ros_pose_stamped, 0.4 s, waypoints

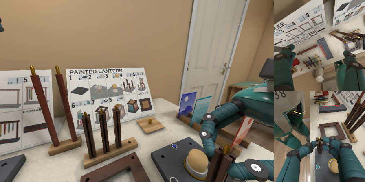R 310 -114 158, -33 71 -62, 90 43 2, 11, tips 0 -14 145, 12 15 146, -12 14 147. L 415 419 376, -1 0 -100, 1 -100 0, 126, tips 0 75 145, 12 -74 147, -12 -74 147. Base. Camera 201 7 291, 95 7 -29, 8 -100 0
right_pose: {position: {x: 0.3098, y: -0.1144, z: 0.1577}, orientation: {x: -0.478, y: -0.762, z: -0.239, w: 0.365}}
right_gripper: {position: 0.0112}
right_thumb: {thumb_x: 0.0000, thumb_y: -0.0139, thumb_z: 0.1452}
right_index: {index_x: 0.0115, index_y: 0.0145, index_z: 0.1461}
right_middle: {middle_x: -0.0115, middle_y: 0.0144, middle_z: 0.1469}
left_pose: {position: {x: 0.4154, y: 0.4194, z: 0.3763}, orientation: {x: -1.000, y: -0.005, z: 0.005, w: 0.002}}
left_gripper: {position: 0.1261}
left_thumb: {thumb_x: 0.0000, thumb_y: 0.0751, thumb_z: 0.1454}
left_index: {index_x: 0.0115, index_y: -0.0740, index_z: 0.1466}
left_middle: {middle_x: -0.0115, middle_y: -0.0740, middle_z: 0.1466}
base: {forward: 0.0000, left: 0.0000, turn_left: 0.000}

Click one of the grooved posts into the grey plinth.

right_pose: {position: {x: 0.3098, y: -0.1142, z: 0.1536}, orientation: {x: -0.478, y: -0.762, z: -0.239, w: 0.364}}
right_gripper: {position: 0.0000}
right_thumb: {thumb_x: 0.0000, thumb_y: 0.0148, thumb_z: 0.1290}
right_index: {index_x: 0.0115, index_y: -0.0074, index_z: 0.1358}
right_middle: {middle_x: -0.0115, middle_y: -0.0114, middle_z: 0.1346}
left_pose: {position: {x: 0.4154, y: 0.4194, z: 0.3764}, orientation: {x: -1.000, y: -0.005, z: 0.005, w: 0.002}}
